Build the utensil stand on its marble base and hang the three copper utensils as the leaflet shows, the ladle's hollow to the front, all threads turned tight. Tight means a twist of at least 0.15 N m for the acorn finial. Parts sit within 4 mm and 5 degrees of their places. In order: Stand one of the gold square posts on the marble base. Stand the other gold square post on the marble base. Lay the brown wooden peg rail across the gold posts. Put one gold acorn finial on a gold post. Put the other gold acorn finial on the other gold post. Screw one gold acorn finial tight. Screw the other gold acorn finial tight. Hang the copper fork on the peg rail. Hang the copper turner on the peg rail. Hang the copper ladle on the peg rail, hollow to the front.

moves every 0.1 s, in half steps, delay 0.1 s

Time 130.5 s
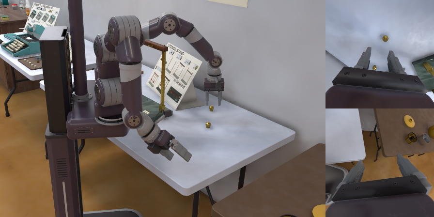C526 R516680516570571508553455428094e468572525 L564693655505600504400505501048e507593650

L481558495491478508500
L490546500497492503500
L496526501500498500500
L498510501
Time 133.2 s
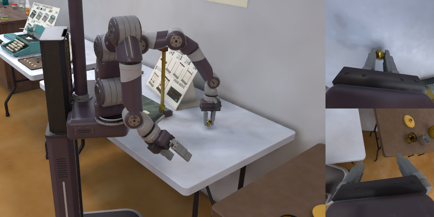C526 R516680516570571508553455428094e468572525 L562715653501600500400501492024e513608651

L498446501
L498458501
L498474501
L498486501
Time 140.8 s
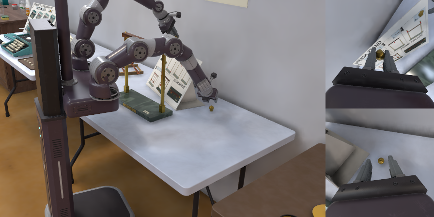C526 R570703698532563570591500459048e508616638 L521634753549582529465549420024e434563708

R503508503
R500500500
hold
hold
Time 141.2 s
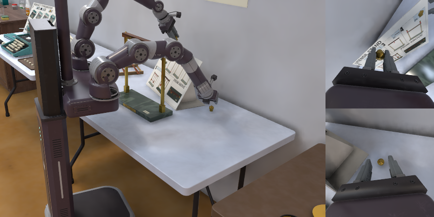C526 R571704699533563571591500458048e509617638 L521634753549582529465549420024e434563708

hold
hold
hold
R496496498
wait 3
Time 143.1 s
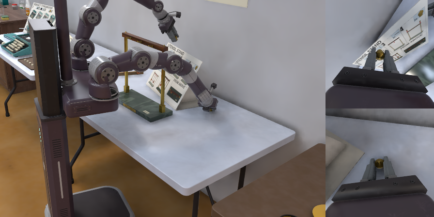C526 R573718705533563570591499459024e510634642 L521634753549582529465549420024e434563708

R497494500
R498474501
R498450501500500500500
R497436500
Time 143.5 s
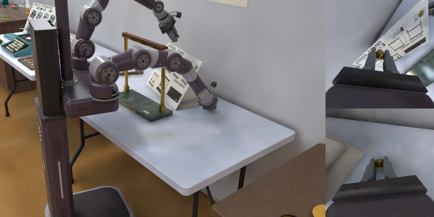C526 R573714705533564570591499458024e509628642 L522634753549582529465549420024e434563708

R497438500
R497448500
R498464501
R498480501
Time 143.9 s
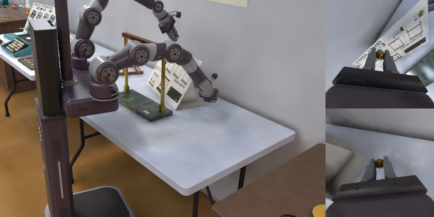C526 R573704705533564570591499458024e508620642 L521634753549582529465549420024e434563708

R497490500
hold
hold
hold
R506476498
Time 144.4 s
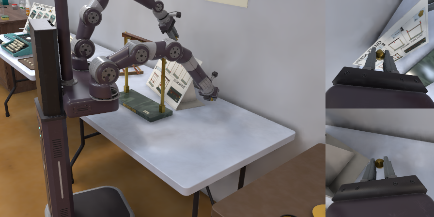C526 R573703705533564570591499458024e508619642 L521634753549582529465549420024e434563708

R513452497503498500500
R520426496
R526412497503498500500
R527406496504498502500
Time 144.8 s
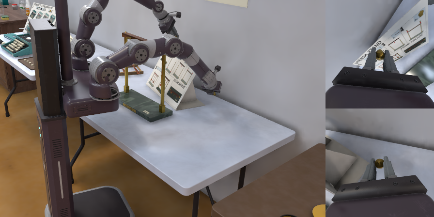C526 R577689705532563571591500459024e508612639 L521634753549582529465549420024e434563708

R526406497504498502500
R526414497
R523426497503498500500
R516442497
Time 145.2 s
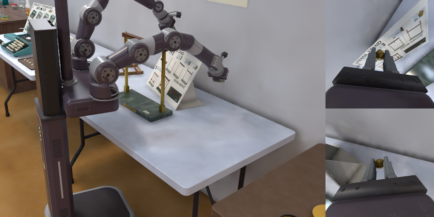C526 R582672704531562573592502460024e508606637 L521634753549582529465549420024e434563708

R512454498
R506474498
R502488499
hold
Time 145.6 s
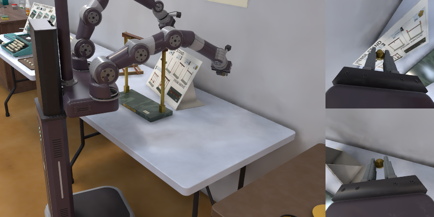C526 R584666704530561573592502460024e508605636 L521634753549582529465549420024e434563708

hold
hold
R496492498 L497492500
R496482498e503486500 L497482500e504486502
R497468500e503474500 L499468498e504470502
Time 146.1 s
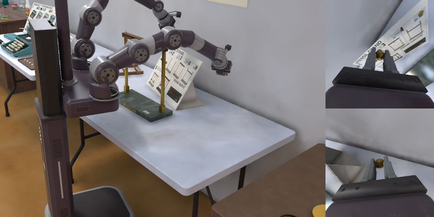C526 R584665704530561573592502460024e508603636 L521633753549582529465549420024e434562708

R497458500e503464500 L497458497e504460502
R496450498e502460499 L496452498e503458500
R497444497e500456500 L497444500e500456500
R499448498e503458500 L497448500e501458502
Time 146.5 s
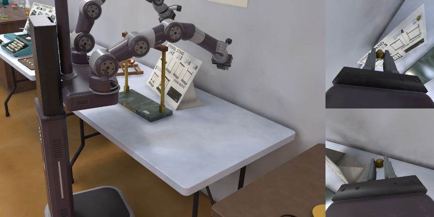C526 R584654704530561573592502460024e508594636 L521623753549582529466549420024e433552708

R497454500501500502500e503460500 L499452498e504458502
R497450500e503458500 L499450498e504454502
R497450497e500458500 L499452498e503454500
R497450497e500458500 L496452498e503456500
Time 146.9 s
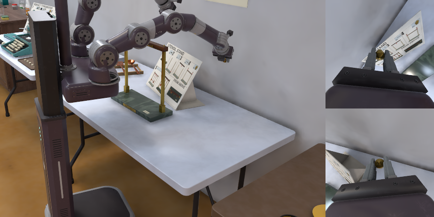C526 R584645704530561574592503460024e508584636 L522613753549582529465549420024e433543708

R497452500e501460502 L496454498e503458500
R497454500e501460502 L497454500e504458502
R497456500e501460502 L499454498e504458502
R499454498e501458502 L499452498e504456502
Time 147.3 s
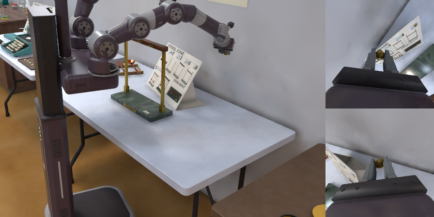C526 R584635704530561573592503460024e508575636 L521603753549582529465549420024e433534708

R496452498e501458502 L497452500e504454502
R496454498e500462500 L496454498e504458502
R497456500e501464502 L496458498e503464500
R496458498e503464500 L499458498e504462502
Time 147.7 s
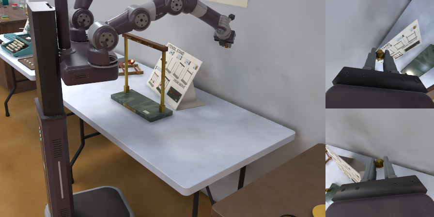C526 R584626704530561573592503460024e508565636 L521594753549582529465549420024e433524708

R497460497e503466500 L499460498e504462502
R499466498e503468500 L499466498e505464503
R497478500e504478502 L497476500e505470503
hold
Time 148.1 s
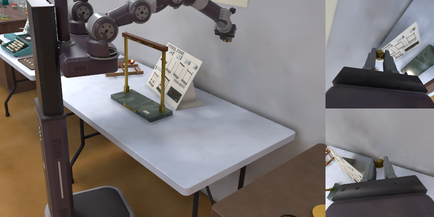C526 R585619704530561574592503460024e508558636 L522587753549582529465549420024e434516708

R496496498
hold
hold
hold
R472496492 L471506496493490504500
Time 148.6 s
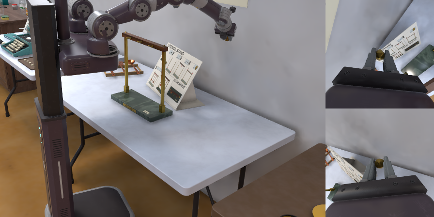C526 R584619704530561574592503460024e508558636 L522587753549582529465549420024e434516708

R443494485499500498500 L442516496485480507500
R415490479 L415524495479472509500
R397488476497498500500 L397528494473466512500
R389488475 L388532496470460514500
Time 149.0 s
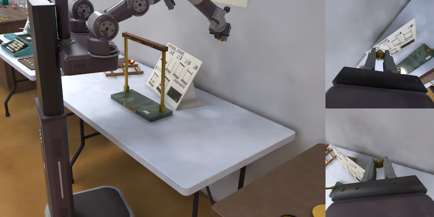C526 R573619701531561573592501460024e500543634 L509592752542587526476538411024e427513707

R387490473497496503500 L384536494470456517500
R387490473497496503500 L386538493474454519500
R386488472497496500500 L387536492476454518500
R386486472 L386534490477454519500
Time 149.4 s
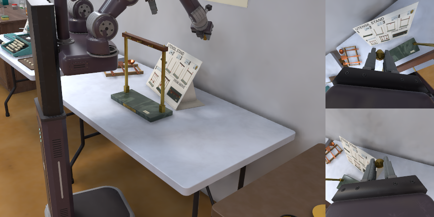C526 R550616695530562573592501461024e487529631 L485600751525595518504517402024e420511706

R386482472498496501500 L383532487478454518500
R385480470497496503500 L386530488480454519500
R389480472 L397526489482458520500
R394480476498498501500 L419530489484466518500
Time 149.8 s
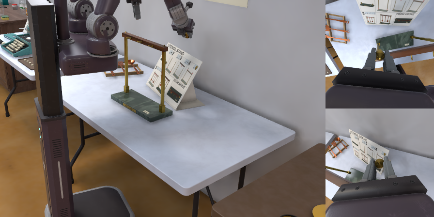C526 R526613689529563572593500462024e473519626 L462607749510599508535504406024e415510706

R403484476497496500500 L440534490489474515500
R418496479 L465538495495486509500
R435512484 L485534497498494504500
R461524491 L496522498
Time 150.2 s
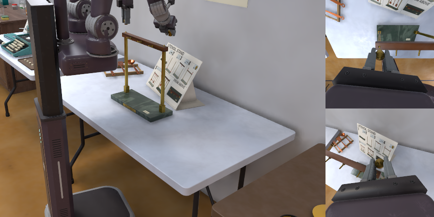C526 R508611684529563572593499464024e462515622 L451615747501600501549501413024e416512709

R483532496 L500510497
R496524495e511516507 Le501498502
R499510496
R497500497
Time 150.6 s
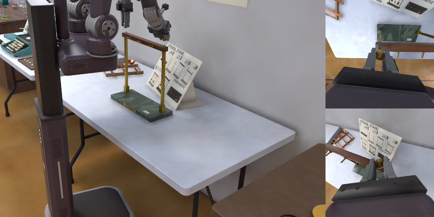C526 R504617683528564572593499464024e463518623 L452617747501600501549501413024e417512710

hold
hold
hold
hold
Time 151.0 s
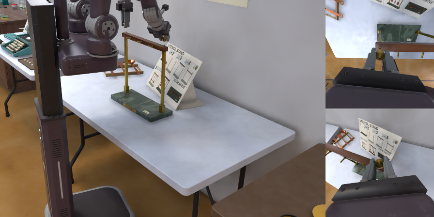C526 R504617683528564572593499464024e463518623 L452617747501600501549501413024e417512710

hold
R499498498
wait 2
R499500498 L499500496
R497504500 L499504496
R498508501502500499500 L499508498
R498508501 L499510498
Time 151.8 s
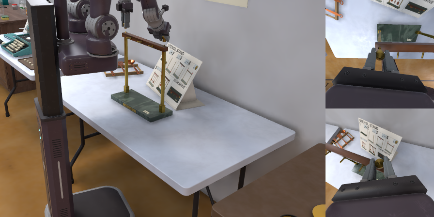C526 R504618683528564572593499464024e464518624 L452618747501600501549501413024e417512710

R498508501504500499500 L499510498
R496508501 L497510497
R497510500 L497510497
R499508498 L497508497
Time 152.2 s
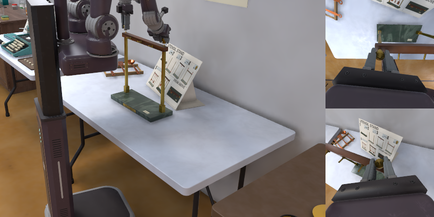C526 R504620684528562573593499464024e466521626 L452621747501600501549500413024e419513712

R497508497 L499508498
R497508497 L499508498
R499508498 L499508498
R499506498 L499506498
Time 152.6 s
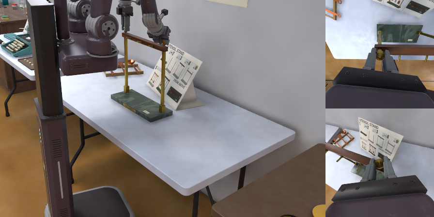C526 R504622684528562573593500464024e467522627 L452623747501600501549500413024e420514713

R499504498 L499504498
hold
hold
hold
hold
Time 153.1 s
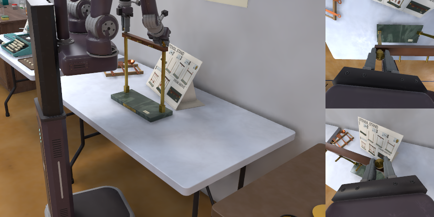C526 R504623684529562573593499464024e468523627 L452624747501600501549501413024e420514713

R497500500500500500524
hold
hold
hold
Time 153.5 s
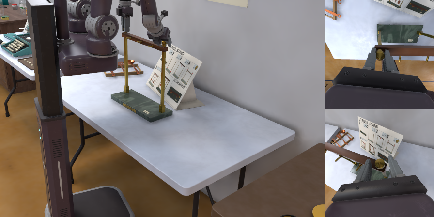C526 R504623684529562573593499464048e468523627 L452624747501600501549500413024e420514713

R499484498499498498500
R499460498497494497500
R497452497490480488500
R498464494481462477500
R499478493476448468500
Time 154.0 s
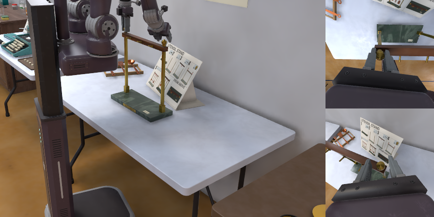C526 R504616684525564573596491474048e463517623 L452624747501600501549500413024e420514713

R501486492474442465500
R501488492472438463500
R501488492475436463500
R501490489478434464500
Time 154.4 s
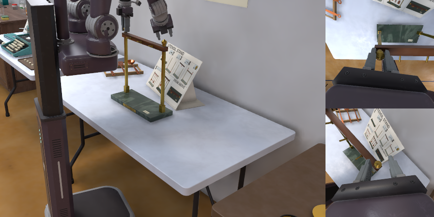C526 R504613682513572568592465519048e463515621 L452624747501600501549501413024e420514713

R501490489479434465500
R501490489482432466500
R500490490483430467500
R501490492486430467500
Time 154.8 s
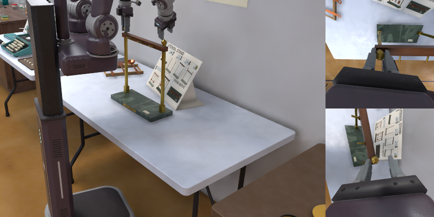C526 R505611680502579561559450563048e464514621 L452624747501600501549501413024e420514713

R502492490487430469500
R501492489489430470500
R501492489491428471500
R501492492493426469500
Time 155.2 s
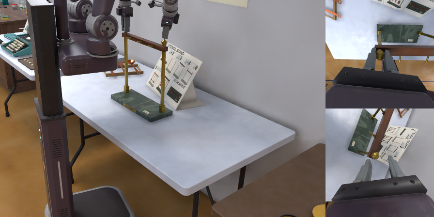C526 R505609678491585551507449586048e466515622 L452624747501600501549501413024e420514713

R502494493494428471500
R502496493497426471500
R501496494498424473500
R501496494498424473500
